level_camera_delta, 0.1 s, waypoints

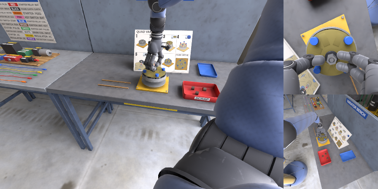R 78 369 714, 0 100 0, -62 0 -79, 27, tips 0 -25 158, 15 24 160, -15 24 161. Base. Head -43 39. Camera 482, 0 63 78, 100 0 0

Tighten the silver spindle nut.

R498499500501430500501t500500500i500501500m500500500 B500500500 E503500
